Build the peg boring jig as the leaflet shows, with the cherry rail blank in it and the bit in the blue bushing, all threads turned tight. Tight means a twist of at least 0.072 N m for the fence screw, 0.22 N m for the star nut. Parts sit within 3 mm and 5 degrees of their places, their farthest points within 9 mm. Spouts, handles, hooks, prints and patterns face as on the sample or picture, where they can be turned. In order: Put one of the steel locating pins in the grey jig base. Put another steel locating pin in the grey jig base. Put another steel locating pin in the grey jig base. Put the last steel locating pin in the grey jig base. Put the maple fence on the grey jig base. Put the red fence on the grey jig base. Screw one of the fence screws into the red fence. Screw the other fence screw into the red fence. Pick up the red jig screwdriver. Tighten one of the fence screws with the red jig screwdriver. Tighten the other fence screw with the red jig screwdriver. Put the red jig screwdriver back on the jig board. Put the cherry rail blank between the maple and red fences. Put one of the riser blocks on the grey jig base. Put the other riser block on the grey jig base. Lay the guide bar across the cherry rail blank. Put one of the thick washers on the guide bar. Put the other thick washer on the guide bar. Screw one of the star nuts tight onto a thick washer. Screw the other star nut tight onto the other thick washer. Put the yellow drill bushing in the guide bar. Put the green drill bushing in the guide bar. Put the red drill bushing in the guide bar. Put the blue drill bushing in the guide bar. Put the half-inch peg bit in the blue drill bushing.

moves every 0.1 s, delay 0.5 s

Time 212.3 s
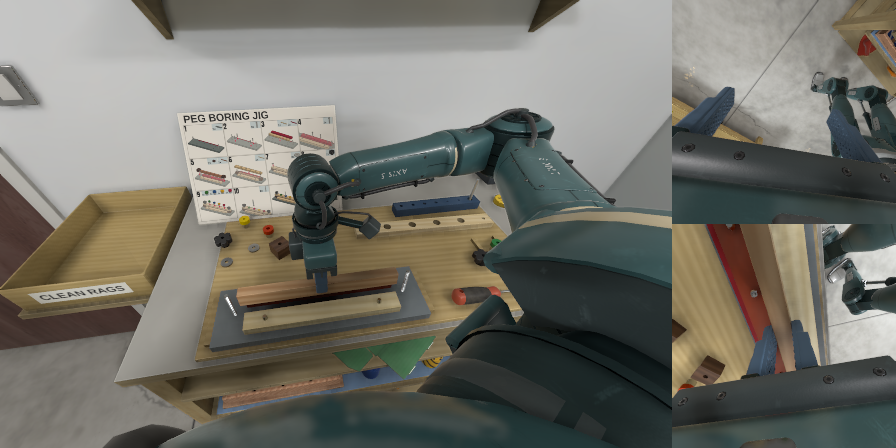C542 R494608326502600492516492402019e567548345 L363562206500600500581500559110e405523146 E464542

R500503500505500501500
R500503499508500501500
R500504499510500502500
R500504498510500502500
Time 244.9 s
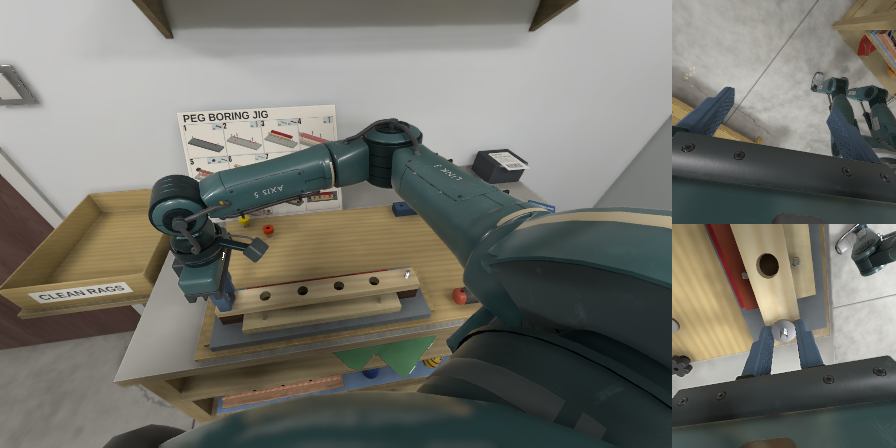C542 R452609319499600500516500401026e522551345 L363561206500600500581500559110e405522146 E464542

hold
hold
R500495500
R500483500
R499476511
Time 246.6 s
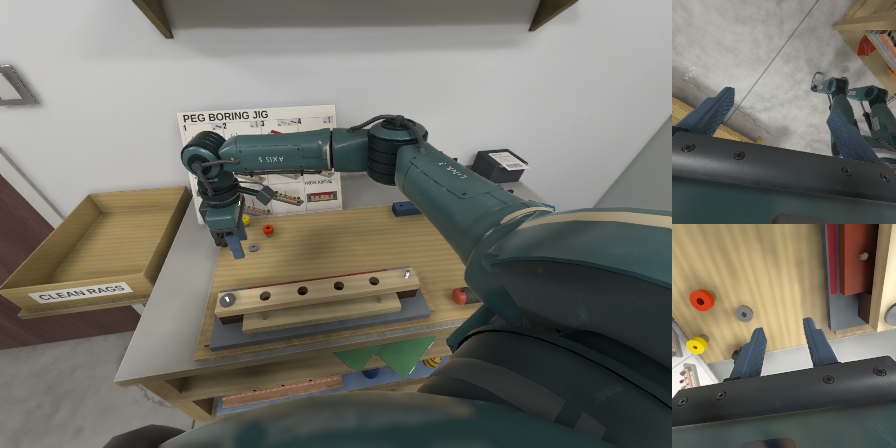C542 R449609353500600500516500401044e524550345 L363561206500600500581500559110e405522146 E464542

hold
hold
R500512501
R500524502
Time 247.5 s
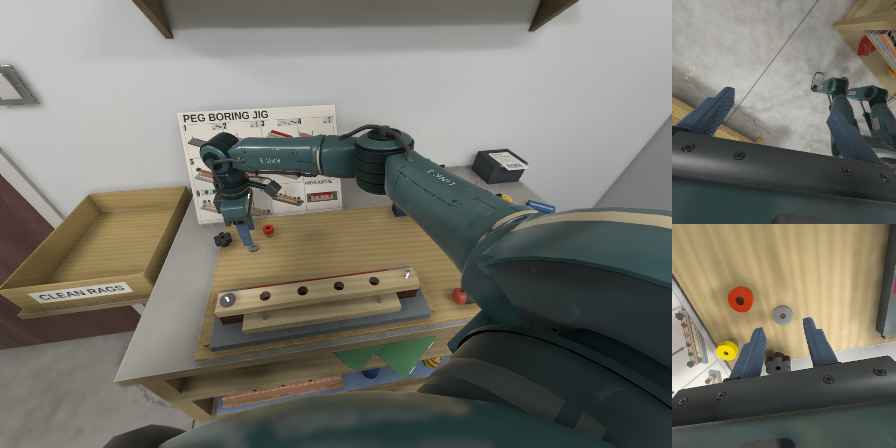C542 R448615367500600500516500401044e519554344 L363561206500600500581500559110e405522146 E464542

R500500500500500500460
R500500500500500500460
R500500500500500500460
R500500500500500500466
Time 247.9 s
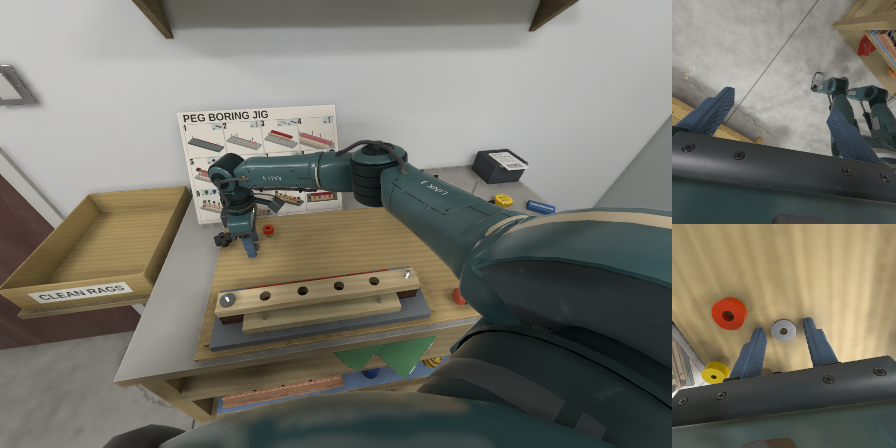C542 R448625367500600500516500401044e518558342 L363561206500600500581500559110e405522146 E464542

hold
hold
hold
hold
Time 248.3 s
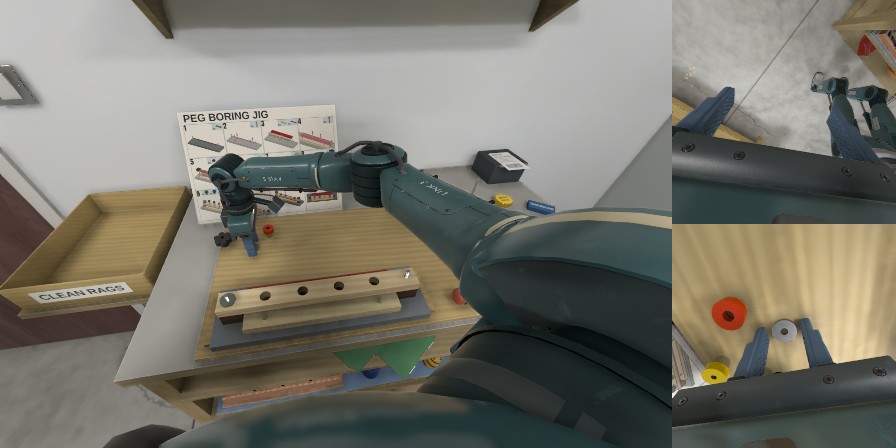C542 R448625367500600500516500401034e518558342 L363561206500600500581500559110e405522146 E464542

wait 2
R501487500
R504474498
R517467493
R531471487
R542478484
R548487482
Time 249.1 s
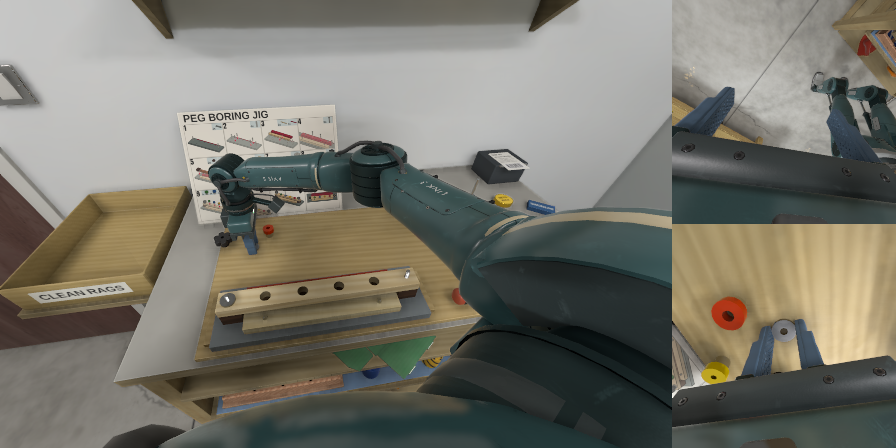C542 R448625367500600500516500401027e518558342 L363561206500600500581500559110e405522146 E464542

R550491481e553491504
R551491480
R551491479
R551492480
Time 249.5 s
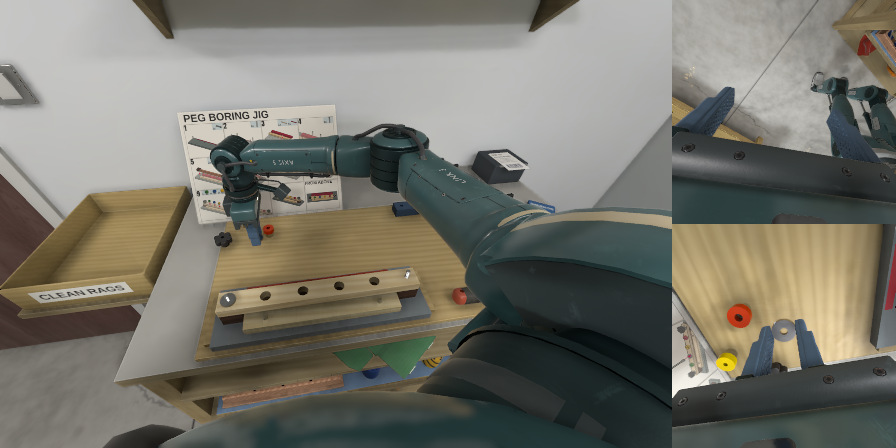C542 R455614364499600501516501401027e528553346 L363561206501600500581500559110e405522146 E464542

R551492480
R551491480
R550491480
R550492480
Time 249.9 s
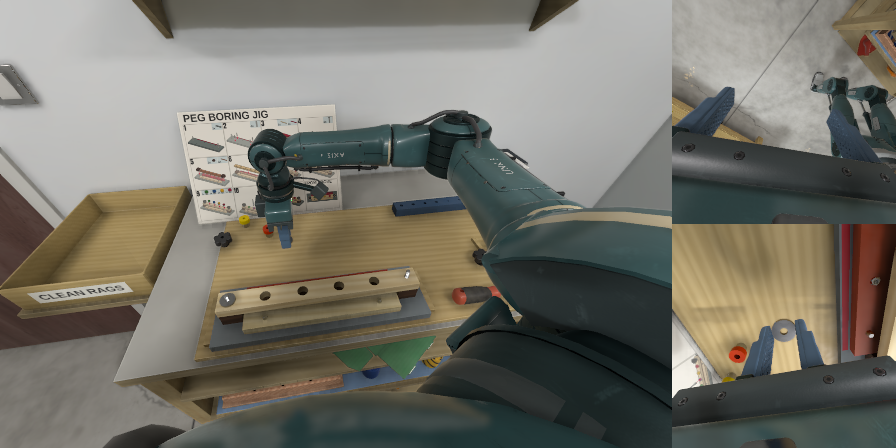C542 R476609356499600501516501401027e550549348 L363561206501600500581500559110e405522146 E464542

R550492480
R551493480
R551494480
R548496481
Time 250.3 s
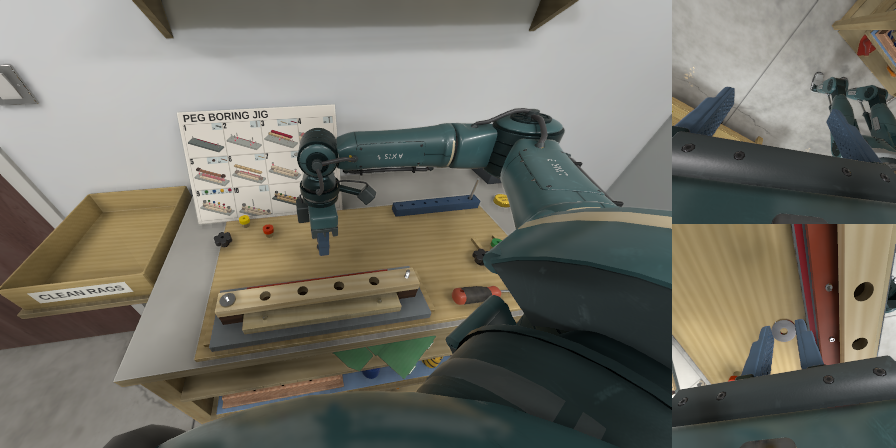C542 R497605348499600501516501401027e572547343 L363561206501600500581500559110e405522146 E464542

R540498484
R529499488
R515500494
R505500498
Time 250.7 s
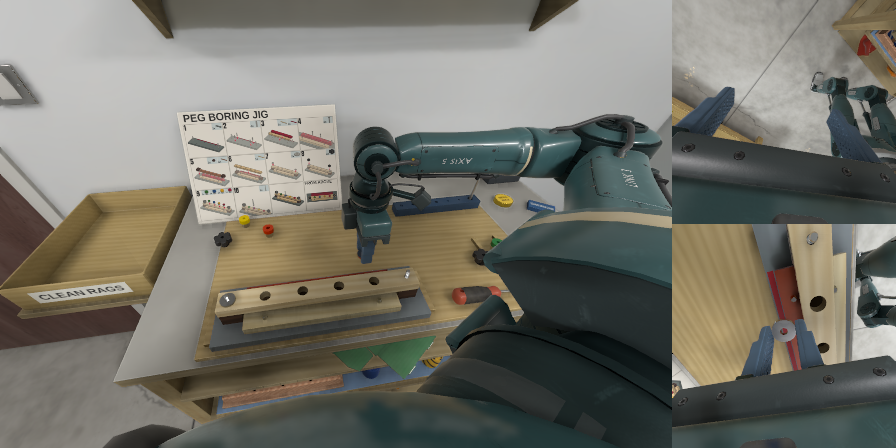C542 R518602340499600501516501401027e593546332 L363561206501600500581500559110e405522146 E464542

hold
hold
R500506501
R500513501
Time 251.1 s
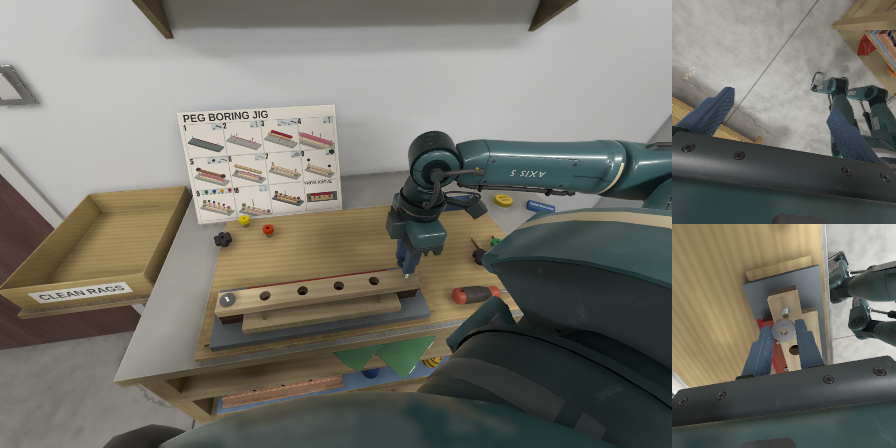C542 R535601333499600501516501401027e608544316 L363561206500600500581500559110e405522146 E464542

R500514501
R500510500
R500505500
hold
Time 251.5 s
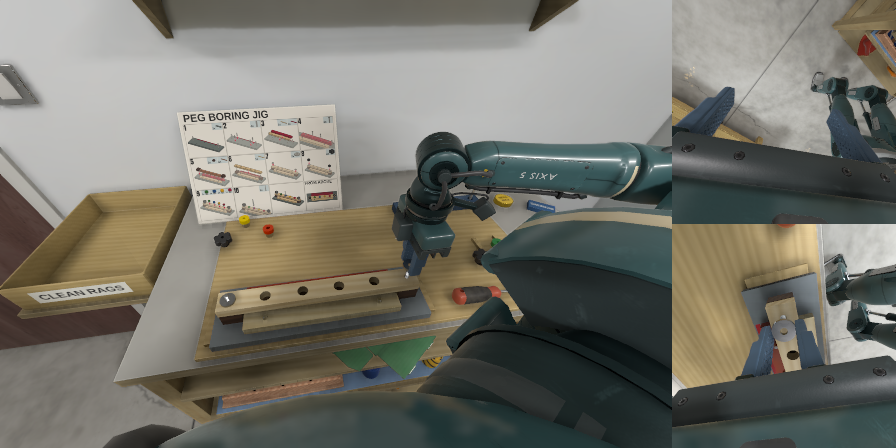C542 R536601332500600500516500401027e609544314 L363561206500600500581500559110e405522146 E464542

hold
R500504500
R500508500
R500508500
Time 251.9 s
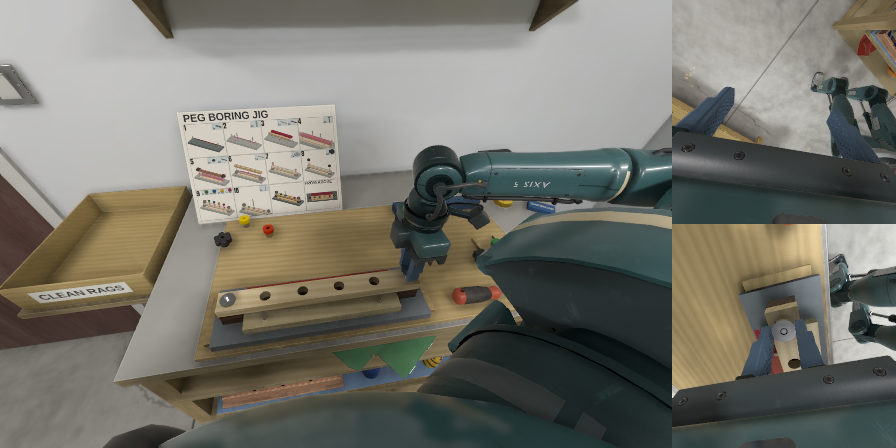C542 R536606333500600500516500401027e609544315 L363561206500600500581500559110e405522146 E464542

R500506500
hold
R500501500
hold
hold
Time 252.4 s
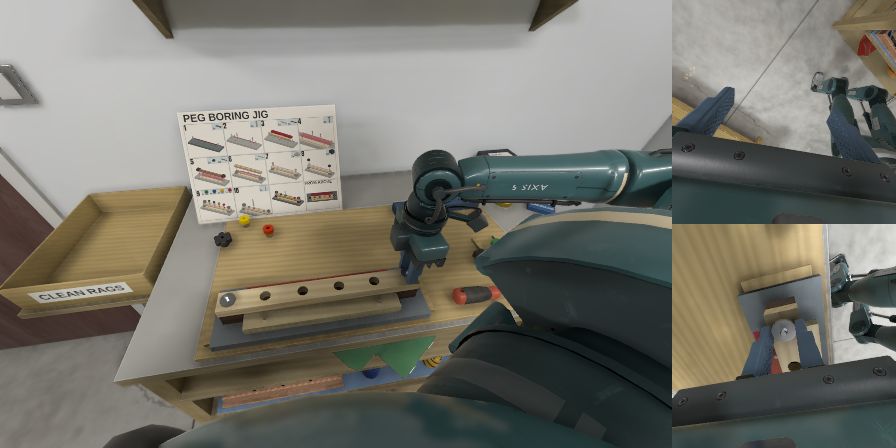C542 R536608333500600500516500401027e609544315 L363561206500600500581500559110e405522146 E464542

R500501500500500500510
hold
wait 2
R500494500
R500484500500499500500
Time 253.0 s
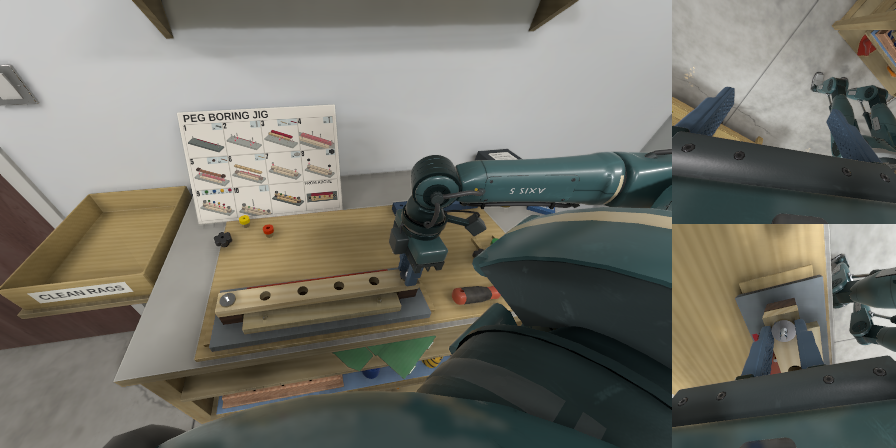C542 R536609333500600500516500401027e609544315 L363561206500600500581500559110e405522146 E464542

R508478504500497500500
R524480510500494500500e515499477
R537490516500493500520e519500467
R544503519500493500500e519500464
